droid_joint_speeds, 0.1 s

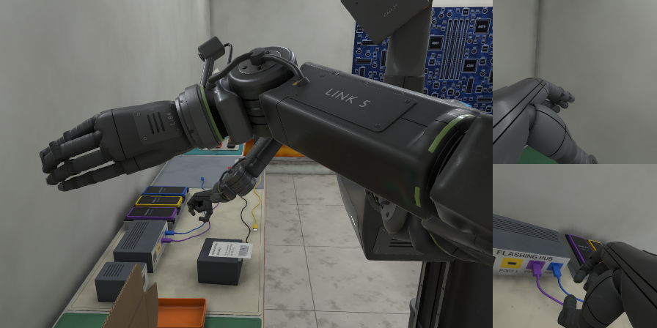R joints 83 76 -123 117 6 -58 125, 483 -385 115, 31 4 -95, 76 -61 22, 10, tips 14 24 90, 15 55 92, 5 37 62, -8 34 56, -18 33 50. L joints 9 108 22 138 61 -63 130, 464 274 541, 70 -44 -57, -63 -75 -19, 81, tips 13 10 103, 18 -89 104, 3 -89 105, -11 -90 102, -24 -88 86. Torso joints 816. Base. Camera 280 681 681, 5 -94 -34, -100 -5 -1

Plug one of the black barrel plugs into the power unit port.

[-0.10, 0.54, -0.06, 0.14, -0.53, 0.67, -0.46, 0.88, 0.000, 0.000, 0.000, 0.000, 0.000, 0.000, 0.000, 0.000, 0.000, 0.000, 0.000, 0.000, 0.000, 0.000, 0.000, -0.01, 0.01, 0.00, -0.01, 0.00, 0.01, 0.00, 0.00, 0.000, 0.000, 0.000, 0.000, 0.000, 0.000, 0.000, 0.000, 0.000, 0.000, 0.000, 0.000, 0.000, 0.000, 0.000, 0.000, 0.000, 0.000, 0.00]
